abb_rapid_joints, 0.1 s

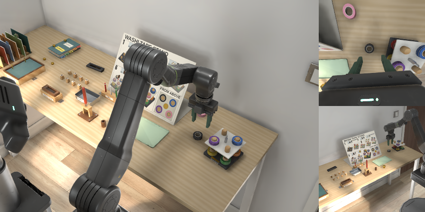R joints -4 46 71 0 63 0, 637 -23 105, 0 0 -100, 8 -100 0, 56. Torso joints 426. Base. Camera -324 -536 1126, 60 46 -66, 61 -79 1
MoveAbsJ [-4.1,46.3,71.2,0.0,62.6,-0.2], vmax, fine, tool0;
g_MoveTo 56.1;
Set_torso [426.1];
Set_base [0.0,0.0,0.0];

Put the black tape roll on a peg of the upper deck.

MoveAbsJ [-5.0,49.9,71.9,0.3,57.9,0.4], vmax, fine, tool0;
